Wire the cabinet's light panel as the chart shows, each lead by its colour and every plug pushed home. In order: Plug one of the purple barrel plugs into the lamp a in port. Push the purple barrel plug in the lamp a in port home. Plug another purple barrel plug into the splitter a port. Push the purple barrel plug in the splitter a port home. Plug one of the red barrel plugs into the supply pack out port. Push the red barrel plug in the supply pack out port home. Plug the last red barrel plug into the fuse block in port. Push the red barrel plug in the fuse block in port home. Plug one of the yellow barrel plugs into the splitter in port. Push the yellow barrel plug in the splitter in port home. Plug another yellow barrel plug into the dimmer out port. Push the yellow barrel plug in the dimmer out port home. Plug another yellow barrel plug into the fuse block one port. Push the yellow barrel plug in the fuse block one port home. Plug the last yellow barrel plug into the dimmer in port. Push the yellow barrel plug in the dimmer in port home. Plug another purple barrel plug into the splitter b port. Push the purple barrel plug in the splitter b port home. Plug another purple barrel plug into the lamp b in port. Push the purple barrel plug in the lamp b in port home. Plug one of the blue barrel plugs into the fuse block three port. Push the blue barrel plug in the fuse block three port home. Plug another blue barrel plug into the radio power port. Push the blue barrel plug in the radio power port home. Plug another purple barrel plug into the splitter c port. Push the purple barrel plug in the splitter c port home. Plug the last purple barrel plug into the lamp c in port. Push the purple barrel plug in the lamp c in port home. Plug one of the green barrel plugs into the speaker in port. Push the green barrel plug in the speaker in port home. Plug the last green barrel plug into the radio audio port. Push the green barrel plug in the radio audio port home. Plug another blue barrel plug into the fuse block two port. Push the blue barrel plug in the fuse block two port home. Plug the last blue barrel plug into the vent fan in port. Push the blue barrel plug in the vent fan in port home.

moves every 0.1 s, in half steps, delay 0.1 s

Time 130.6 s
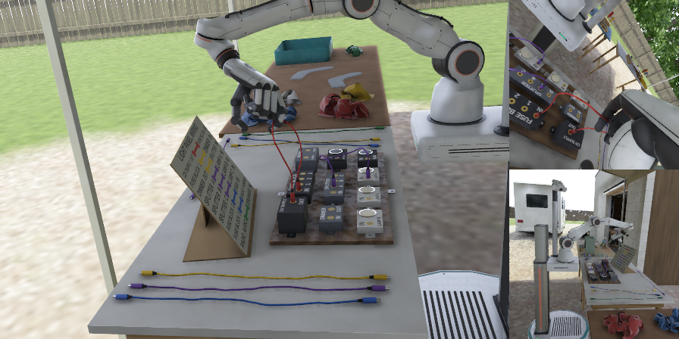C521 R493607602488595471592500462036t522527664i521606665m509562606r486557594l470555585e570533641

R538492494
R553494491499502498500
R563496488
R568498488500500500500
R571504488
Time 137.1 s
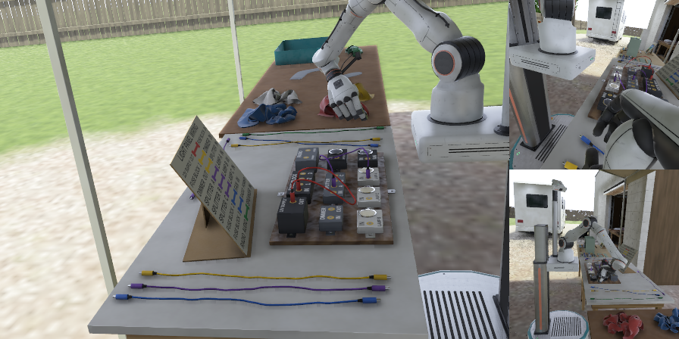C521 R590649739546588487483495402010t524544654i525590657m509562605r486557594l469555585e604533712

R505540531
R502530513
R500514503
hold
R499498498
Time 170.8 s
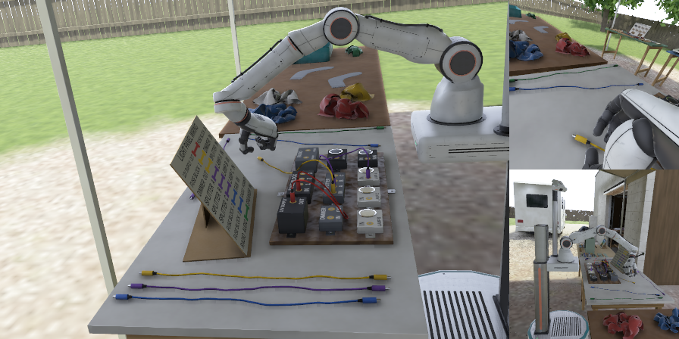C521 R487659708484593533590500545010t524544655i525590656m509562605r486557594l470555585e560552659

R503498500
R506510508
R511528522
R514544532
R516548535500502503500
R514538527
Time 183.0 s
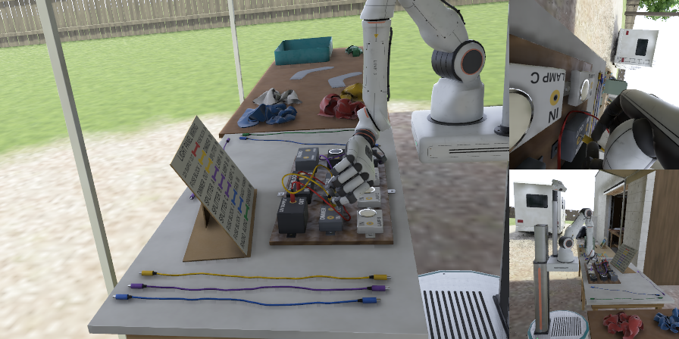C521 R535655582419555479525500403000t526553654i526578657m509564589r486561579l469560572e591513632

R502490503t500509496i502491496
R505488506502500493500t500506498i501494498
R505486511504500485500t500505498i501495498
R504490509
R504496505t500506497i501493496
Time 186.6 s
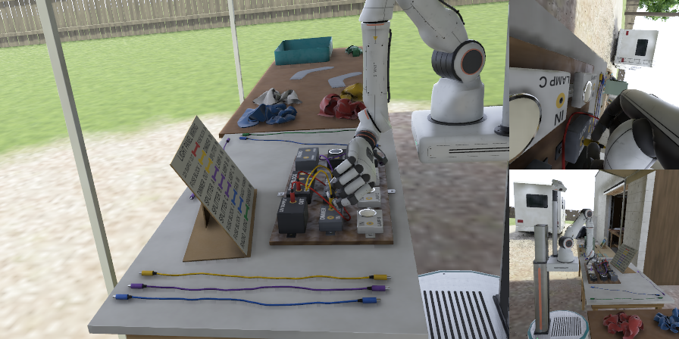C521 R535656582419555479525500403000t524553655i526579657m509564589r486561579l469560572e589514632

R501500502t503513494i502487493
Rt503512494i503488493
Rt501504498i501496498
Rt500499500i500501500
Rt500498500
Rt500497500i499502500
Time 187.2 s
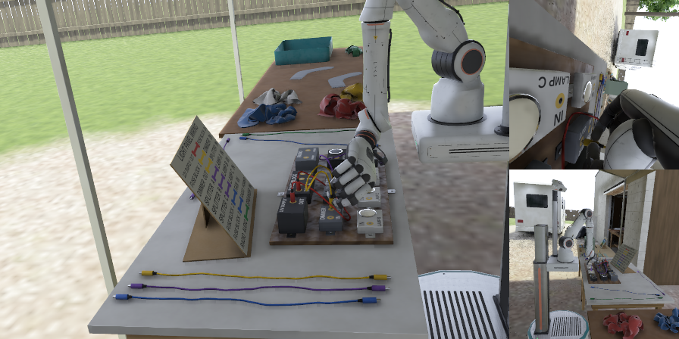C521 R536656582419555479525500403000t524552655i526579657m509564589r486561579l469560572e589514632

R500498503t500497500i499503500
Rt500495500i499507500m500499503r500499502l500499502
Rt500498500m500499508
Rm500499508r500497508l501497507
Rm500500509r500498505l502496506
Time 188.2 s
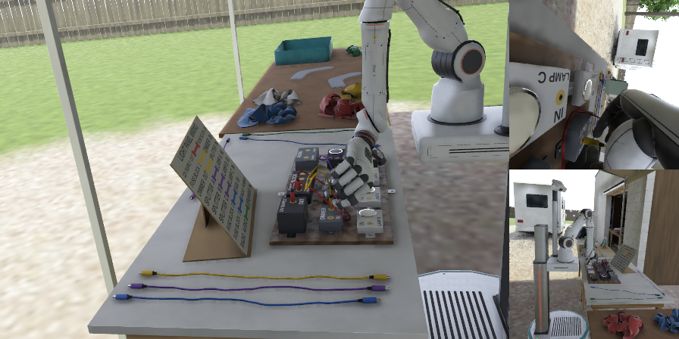C521 R534656582419555479525500403005t524548655i525586657m509562601r486557593l469556584e589514632

Rm499500503r500500501
hold
R501498502m500500502
Rt500505500i500495500
hold
Ri501495500m500500501
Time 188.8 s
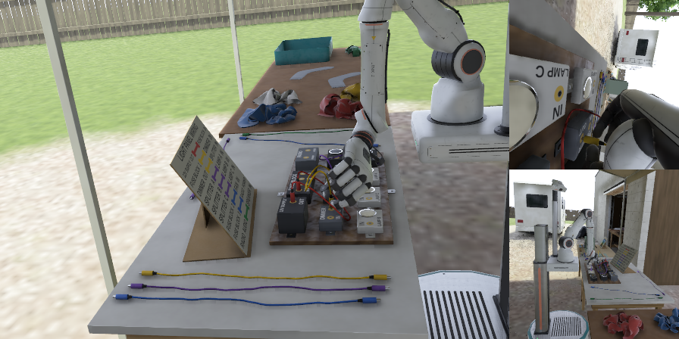C521 R533656581419555479525500403004t524548655i525586657m509562604r486557594l470556585e589515632

Rt500499500i501495500
Rt501502498i501496498r500500499l500500499
Rt502509495i502490494m500500496r500500496l500500497
Rt502516492i503485491l501500496
Rt502518492i503484491m500500495r500500496l501501496
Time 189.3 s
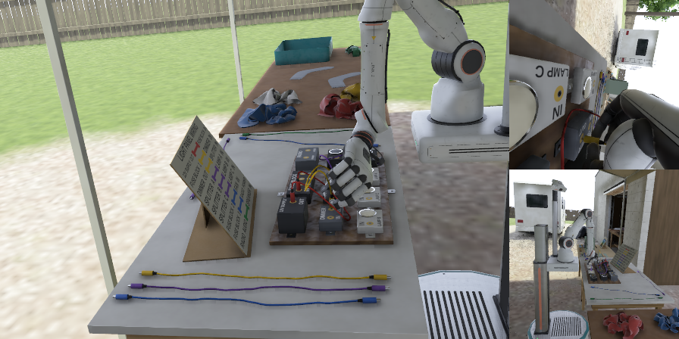C521 R533656581419555479525500403000t525552654i526580656m509562603r486557592l470556583e589515632

Rm500500495r500500496l501501496
Rr500500496
Rm500500496r500501496l500501497
Ri502484491m500500496r499501496l500501497
hold
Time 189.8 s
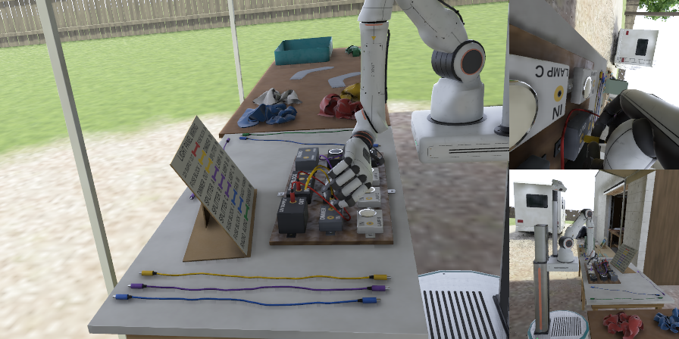C521 R533656581419555479525500403000t525554654i527580656m509562596r486557586l470557577e589515632

Rm500500496r499501496l500501497
Rm500500496l500501497
R501500504
R500500507m500501497r500502498l500501498
hold
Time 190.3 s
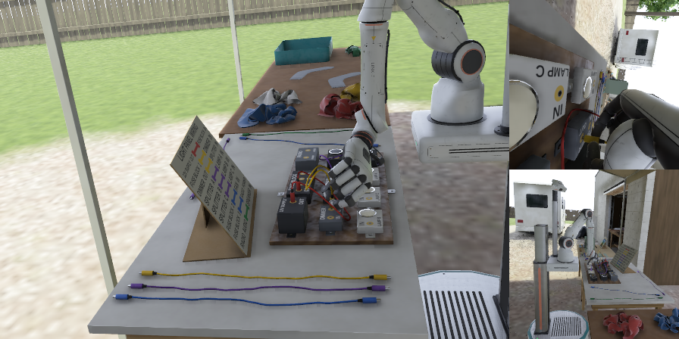C521 R533656582419555479525500403000t525554654i527580656m509562590r486558581l469559573e589515632

hold
Ri502483491m500501500r500502499
hold
R501502504
hold
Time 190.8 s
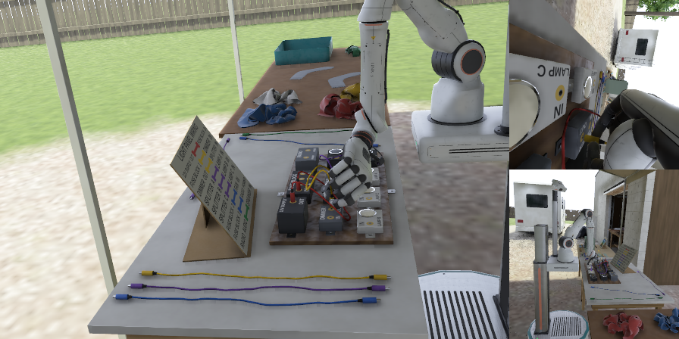C521 R533656582419555479525500403000t525554654i526580656m509564589r486561579l469560572e589515632

R500504503
R500508503
R499510506
R499512506
R501514504
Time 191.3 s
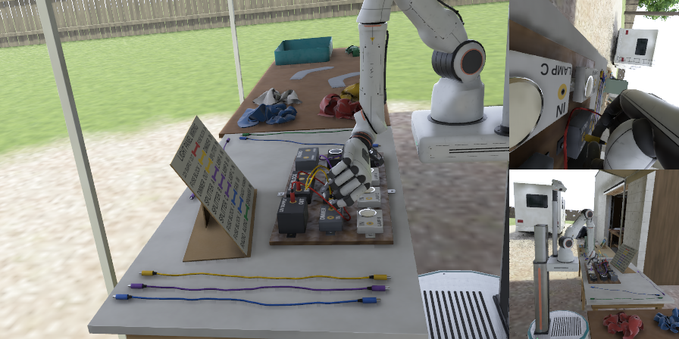C521 R533657582419555479525500403000t524554653i526581656m509564589r486561579l469560572e588515632

R502516503
R501512504
hold
hold
hold
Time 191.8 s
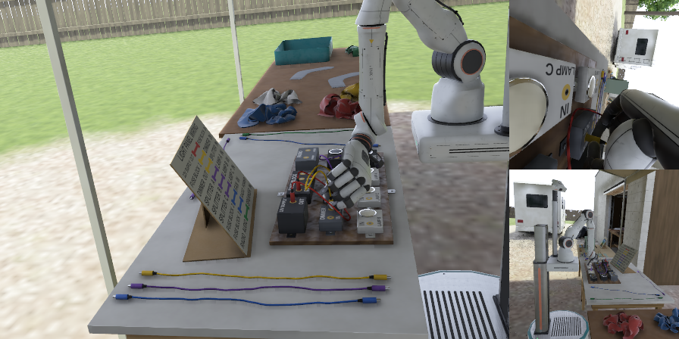C521 R532658582419555479525500403000t524554653i526581656m509564589r486561579l469560572e587516632

hold
R502506503
R503502500t502511495i502487494
Rt501504498i501495498
Rt500499500i500501500
Ri500501500
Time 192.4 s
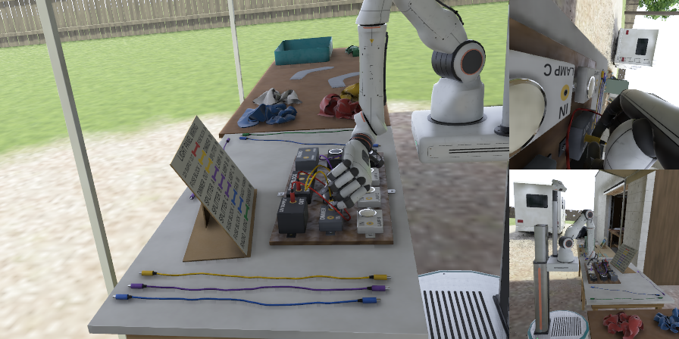C521 R533658582419555479525500403000t524553654i526581656m509564589r486561579l469560572e587516632

R501502502t500499500i500501500
Rt500498500i500501500
Rt500495500i499504499m500499502r500499502l500499502
Rt500494501i499505500m500499508r500500505
Rt501495501m500497510r500498505l501497507
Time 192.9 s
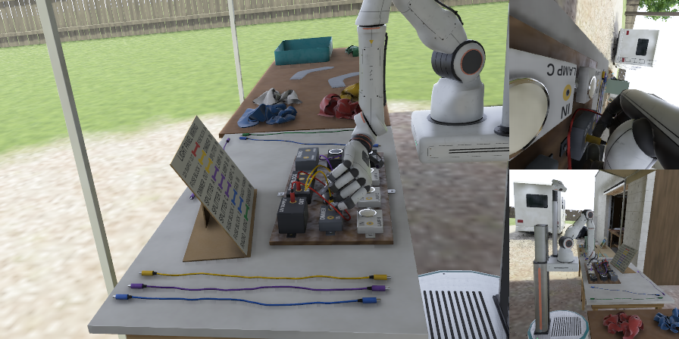C521 R533658582419555479525500403003t524549654i525585656m509563590r486561581l469559573e587516632

Rm500498510r500497509l501498504
Rt501498500i500501500m500500503l501498507
R504496502500500497500t500498500i500501500m500500503r499501505l501499506
R507494502500500493500m500500503r500500503l501499506
R509490506499500488500m500500503r500500503l500500503
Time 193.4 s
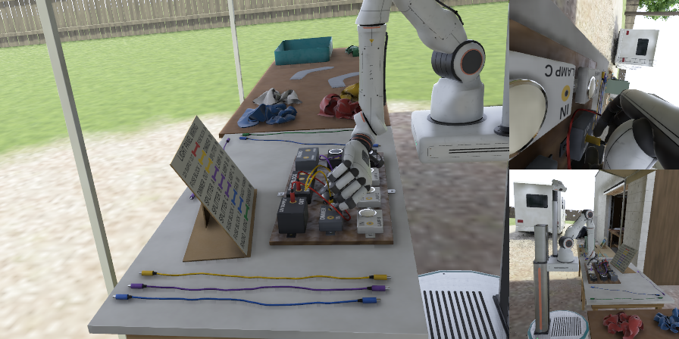C521 R533658582420556479525500403009t525545654i525589657m509561600r486558590l469556581e587516632

R512486506500498483500m500501503r500499502l500500501
R514484505501498482500r500499502
R512484503503500480500m500501502
R512484503506500481500
R511482505505500484500
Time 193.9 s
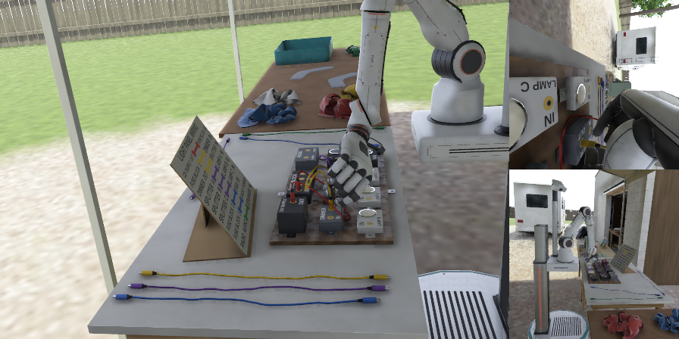C521 R536656583429567479526497403010t524544654i525590657m509561604r486557594l469555584e594510635

R512482506508498487500
R512482506510496490500
R511480505512492496500
R510478503514484502500
R510478503514476509500
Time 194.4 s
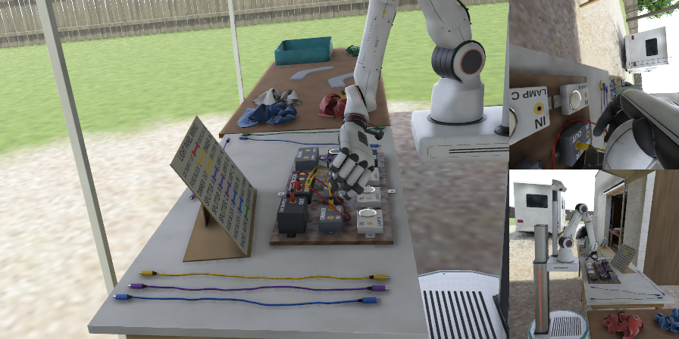C521 R540651584437576483531504405010t524544654i525590657m509562605r486557594l469556584e605504638

R510478503516472515500
R510480503517470517500
R508480504517470517500
R505480504517470517500
R505478504517470517500
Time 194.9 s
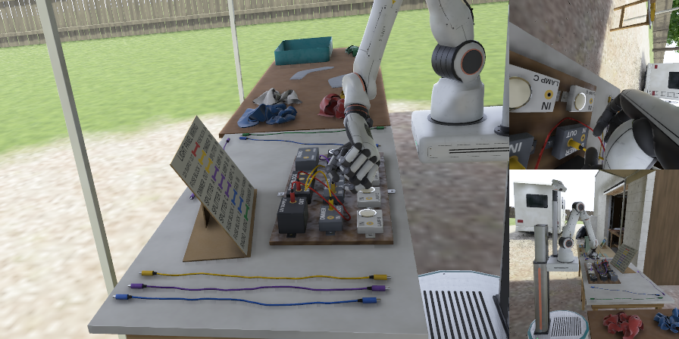C521 R542646584432570477551522417010t524544654i525590657m509562605r486557594l469556584e613500640

R507480502517472517500
R507480502517472517500
R507480502519472519500
R505480504516472518500
R505480504516472518500
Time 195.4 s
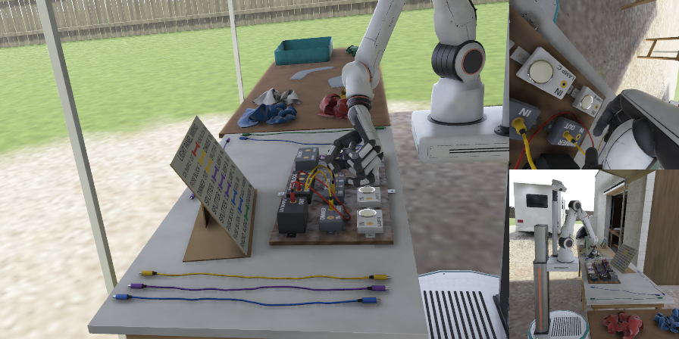C521 R543639584428561468566547442010t524544654i525590657m509562605r486557594l469556584e621497642

R504480502517472520500
R506482501517474520500
R506482501517474520500
R504482499517472520500
R503482498517472520500
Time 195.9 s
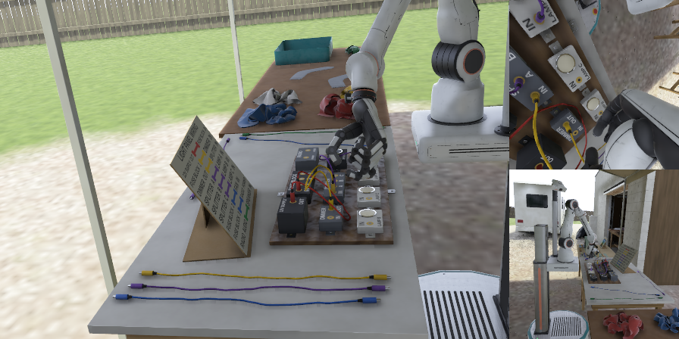C521 R544634583427553457567567469010t524544654i525590657m509562605r486557594l469556584e629496644

R505484496517472520500
R505484494516472518500
R504486492516474518500
R502486489517472520500
R502490486516472518500
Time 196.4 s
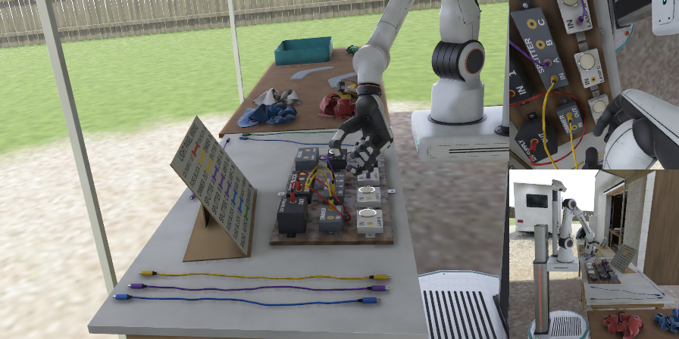C521 R545630581431548445558582499010t524544654i525590657m509562605r486557594l469556584e634495645

R502492486516472518500
R502496486516472518500
R501496484514472519500
R500498483514472519500
R500500483514472519500
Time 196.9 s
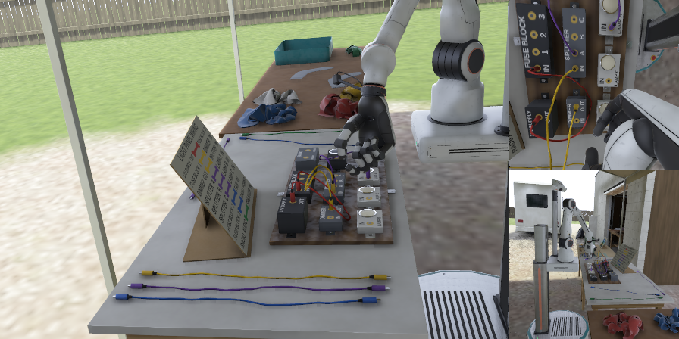C521 R546628575439545434539589525010t524544654i525590657m509562605r486557594l469556584e635495645

R500502480514472522500
R499502478512472523500
R500504473510474525500
R500506476509478526500
R501504482505484521500
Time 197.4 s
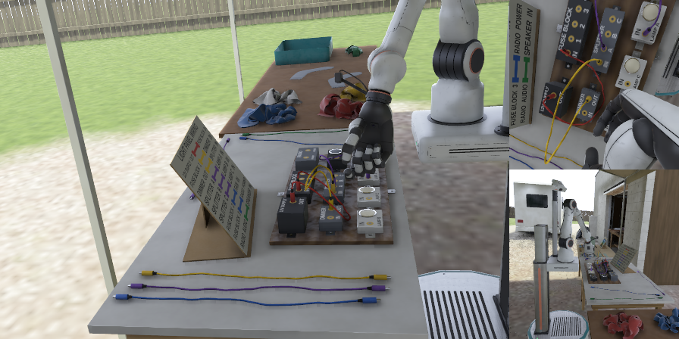C521 R546629569448542425513590542010t524544654i525590657m509562605r486557594l469556584e633495642

R502500489502490513500
R500500490501494509500
R501502492501494509500
R500502493501494509500
R500500493503494510500
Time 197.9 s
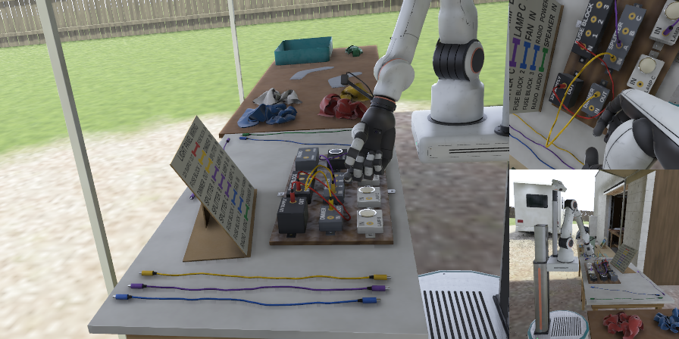C521 R546630564451537421495589545010t524544654i525590657m509562605r486557594l469556584e631496640

R499502486505488516500
R501504477507482522500
R500506473506476525500
R500504473507474522500
R500504476508472521500
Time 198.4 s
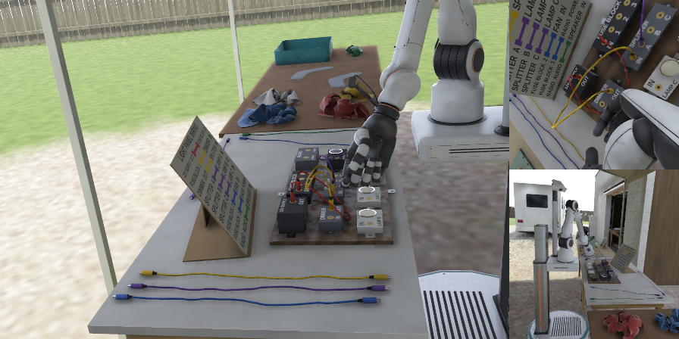C521 R546631558459533415471583547010t524544654i525590657m509562605r486557594l469556584e627497635

R498504477510470520500
R498504477509468519500
R498502477507468517500
R496502478507470517500
R496504478507468520500
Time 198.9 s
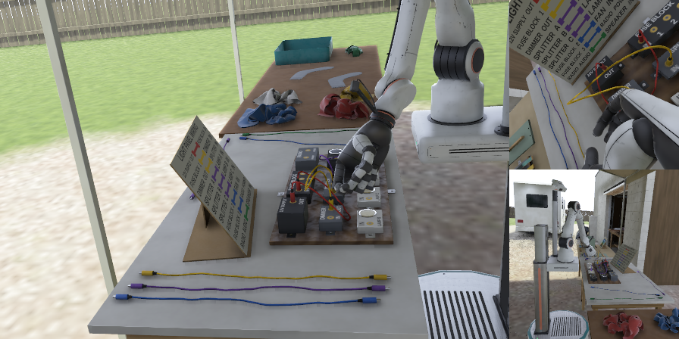C521 R546632551476535409447573542010t524544654i525590657m509562605r486557594l469555584e621499630

R496504478506468518500
R495504476506468518500
R498504477507468517500
R498504477505468516500
R495504476503468518500
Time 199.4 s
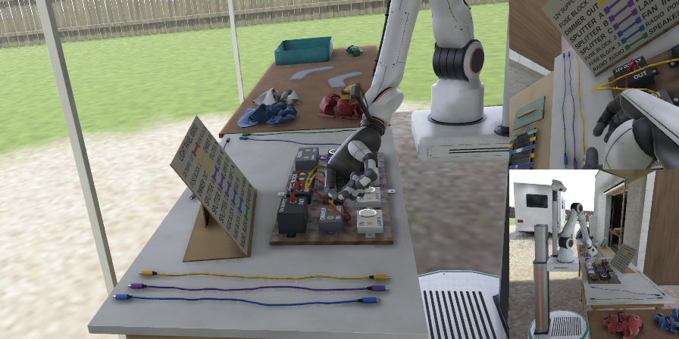C521 R546634543501539408423558524010t524544654i525590657m509562605r486557594l469555584e614502627

R495506476505468516500
R496504478505468516500
R496504478502468516500
R496504478500468517500
R498504477502468516500
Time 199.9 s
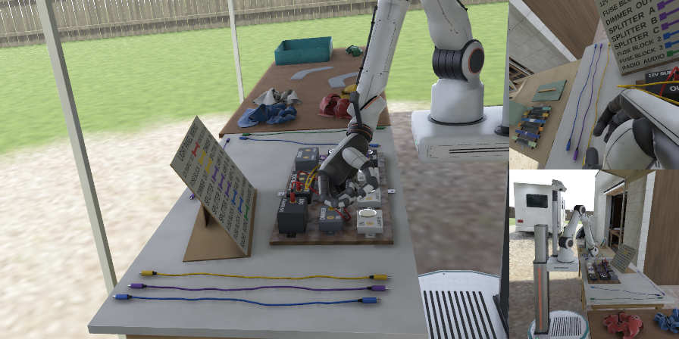C521 R546636536522544413410545499010t524544654i525590657m509562605r486557594l469555584e606507624

R496504478502468516500
R496506478500466517500
R496506478500466517500
R497504480500468517500
R497504480500468517500
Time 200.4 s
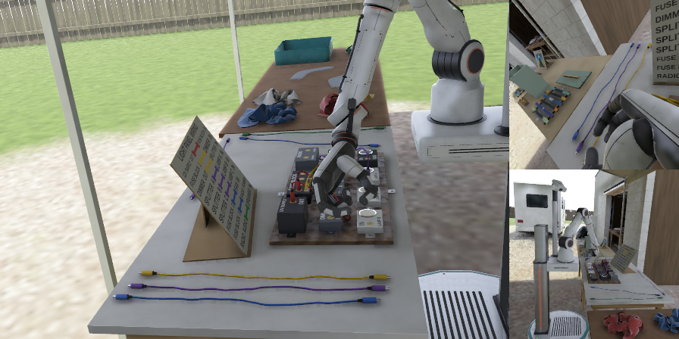C521 R546638530541550424409530471010t524544654i525590657m509562605r486557594l469556584e597512621

R499504478501468519500
R497506480501468519500
R497506480500468517500
R497506480500468517500
R499506481500468517500
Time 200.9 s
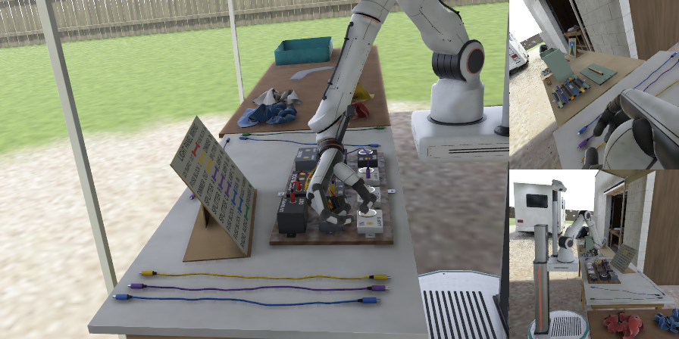C521 R546641524554559440419516443010t524544654i525590657m509562605r486557594l469556584e590519618

R500506483501470519500
R500506483501470519500
R501502487501480512500
R502500496
hold
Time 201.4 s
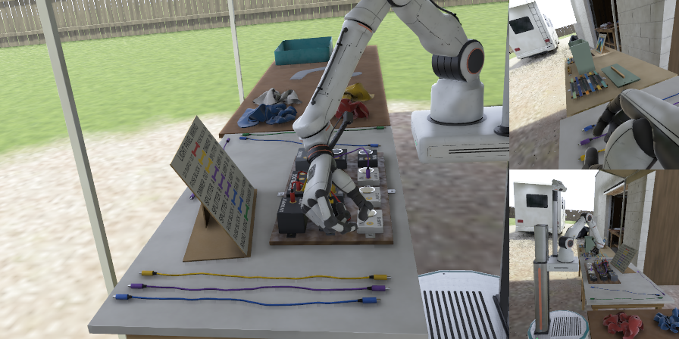C521 R546643520558568455434507425010t524544654i525590657m509562605r486557594l469556584e586525614

hold
hold
R501502494500486507500
R502508486502472516500
R500512483503466520500
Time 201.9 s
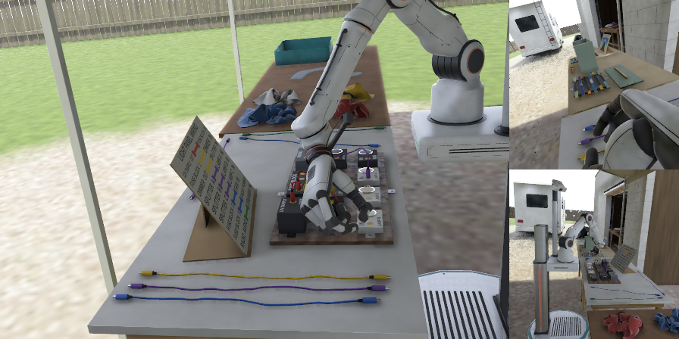C521 R546644520559570459439505421010t524544654i525590657m509562605r486557594l469555584e585526614

R502510486504468519500
R502510489503468518500
R502512489503468518500
R501516492504468519500
R502518493506472518500
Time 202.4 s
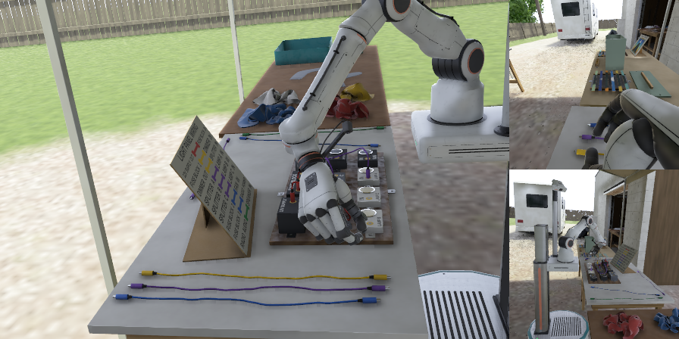C521 R545649517555581480466500406010t524544654i525590657m509562605r486557594l469555584e582533608

R503528498505478514500
R503534498501484509500
R502534499501490504500
R501524502
R501512502
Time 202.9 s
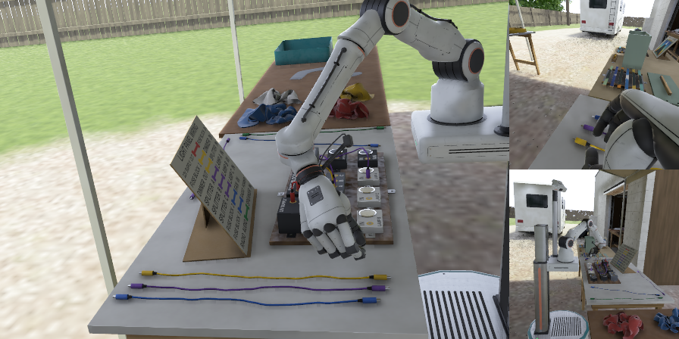C521 R545657516550586491482500402010t524544654i525590657m509562605r486557594l469555584e580540604

hold
hold
hold
R511512492t500501500i500499500
R520526483500502503500t500504499i500496499m500500499r500500498l501500499
R523532481t500502500i500498500m500500501r499500500l501500500
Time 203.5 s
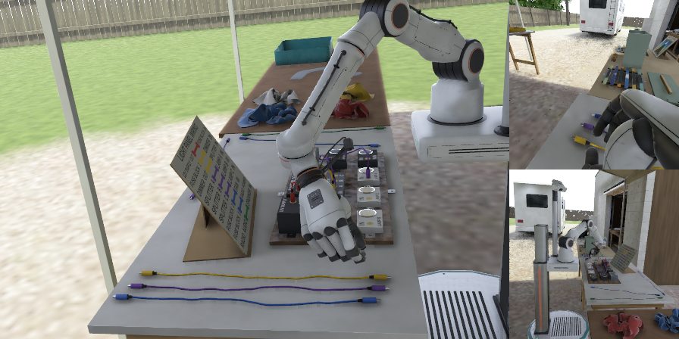C521 R546660515550586491482500402010t524544654i525589657m509562605r486557594l469555584e579542603

R523528481498504501500t500503499i500497499m499500500r500500499
R523530481t500507498i501493497m500500497r500501497l500501497
R521530482t500499500i500499500m500500501r500500501l500500501
R512520489t501502499i501496499m500500499r500500499l500500499
R506514498t500497502i499503502m500500503r500500502l500500502
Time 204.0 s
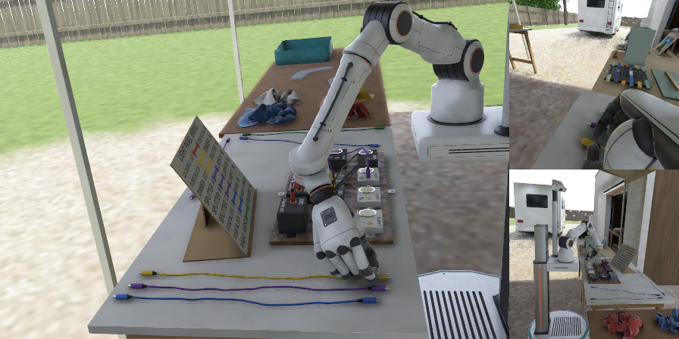C521 R551669510549587490480500402001t524550653i526584655m509561603r486557592l470556582e580546598

R501510502r500500501l501500501
R501510502
hold
R502510503503502500500i499504502
hold
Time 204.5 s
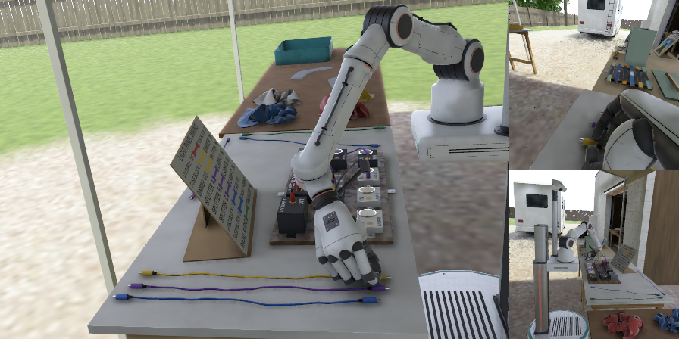C521 R552670509548587489480498402004t525547655i526584655m509561605r486557594l470556585e580547598

Ri499505502
Ri498504502
Rt500502500i499501501
Rt500504499i500498500m500500498r500500498l500500499
Rt500506497i500495498m500499495r500500496l500500496
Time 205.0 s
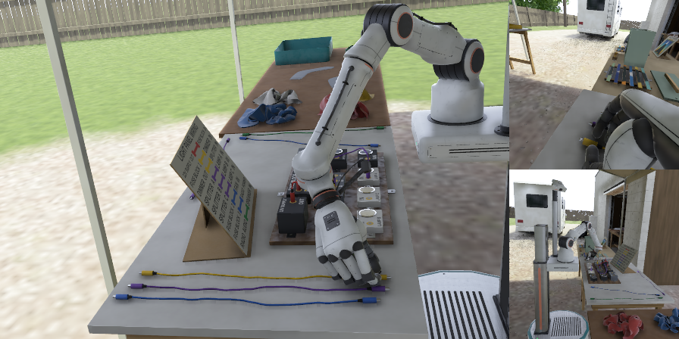C521 R552670509548587488480498402005t525547655i526586656m509561606r486557594l470556585e580547598

Rt500506497i500495498r500500496l501500496
Rt500498501i499502502m500501502r500500502l500500501
Rm500500503r500500503
Rt500496502i498505504
Rt500498501i498506504m500501502
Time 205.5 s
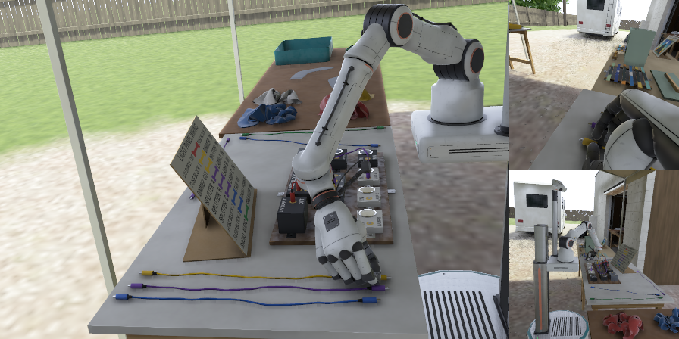C521 R551671509548587488480498402000t525550654i526581655m509561604r486557593l470556583e580547598

Rt500503500i499503503l501500501
Rt500507499i500497501
Rt500506500i500496501
Rt500505500i500496500
Rt500501499i500499499m500500499
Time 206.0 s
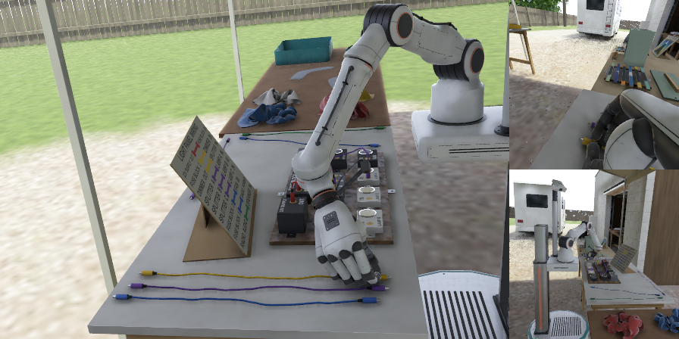C521 R551671509548587488480498402000t524552655i526580657m509562606r486557594l470556585e580547598

Rt501505496i501497497m500500497r500501497l500500497
Rt501509494i501493496m500499495r500500496l501500496
Rt501511494i501492496r500500496
Rm500500495r500500496l501501496
Rt501512494m500500495r500500496
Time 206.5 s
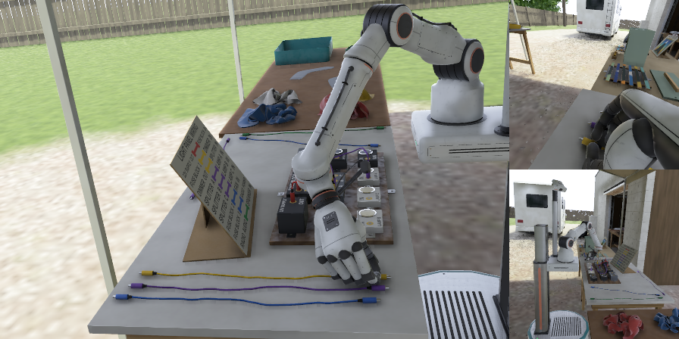C521 R551671509548587488479498402000t525552655i527579655m509561601r486557590l470556581e580547598

Rr500500496l501501497
Rm500500496r500501496l500501497
Rm500500496r500501496l500501497
R505506504
R505502504i501492497m500500496r499501496l500501497
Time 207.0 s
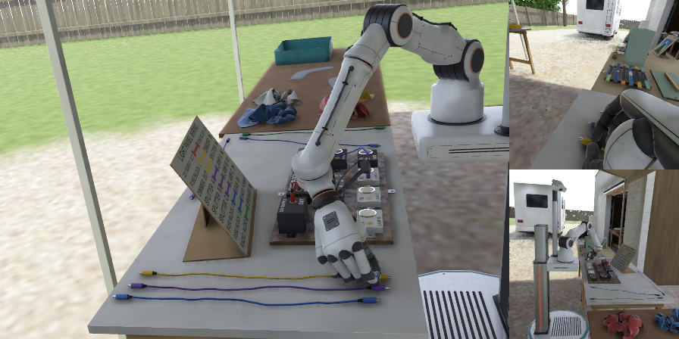C521 R551671509548587488480498402000t525552655i526579655m509562595r486557585l470557577e580547598

R505496504
R504488502m500501497r499502498l500501498
R500478503t501511494i501493496m500502498r500502499l500501498
R494470502t501507496i501495497r500502499
R491470504t501505497i501496498r500502499
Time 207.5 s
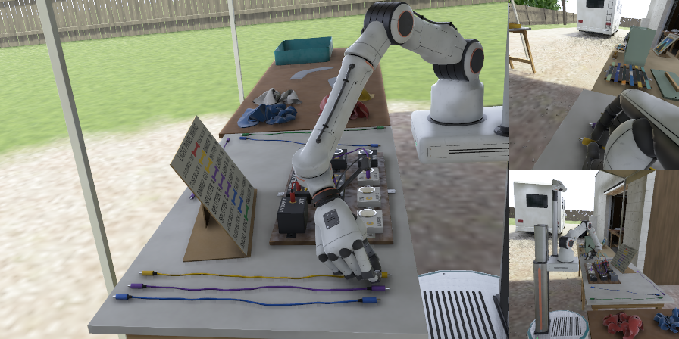C521 R552669509548587489480499402000t524553655i526580657m509562590r486559580l469559573e581545598

R492474503
R497482502
hold
R501498502
hold
